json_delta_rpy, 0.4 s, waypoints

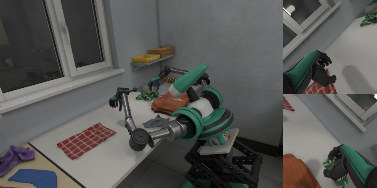R 633 -189 918, 11 6 -99, 92 36 13, 43, tips 15 18 124, 21 76 125, 4 76 126, -13 76 122, -28 78 109. L 634 274 929, 23 -7 -97, -92 30 -24, 43, tips 15 -18 124, 21 -76 125, 4 -76 125, -13 -77 121, -28 -79 109. Base. Camera -245 1041 1442, 60 -72 -35, -78 -61 -9

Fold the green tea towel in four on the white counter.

{"right": {"position": {"x": 55.1, "y": -24.6, "z": -47.2}, "rotation": {"roll": -1.2, "pitch": 2.8, "yaw": -26.3}, "grip": 0.44, "thumb": {"thumb_x": 0.1, "thumb_y": -0.2, "thumb_z": 0.0}, "index": {"index_x": 0.0, "index_y": 0.1, "index_z": 0.0}, "middle": {"middle_x": 0.0, "middle_y": 0.1, "middle_z": 0.0}, "ring": {"ring_x": 0.0, "ring_y": -0.7, "ring_z": 0.0}, "little": {"little_x": 0.0, "little_y": 0.2, "little_z": 0.0}}, "left": {"position": {"x": 0.1, "y": 0.0, "z": 0.1}, "grip": 0.44, "thumb": {"thumb_x": 0.2, "thumb_y": -0.5, "thumb_z": 0.0}, "index": {"index_x": 0.0, "index_y": 0.4, "index_z": 0.0}, "middle": {"middle_x": 0.1, "middle_y": 0.8, "middle_z": -0.1}, "ring": {"ring_x": 0.1, "ring_y": 0.7, "ring_z": 0.0}, "little": {"little_x": 0.0, "little_y": -0.2, "little_z": 0.0}}, "base": {"forward": -0.1, "left": 0.0, "turn_left": 0.0}}
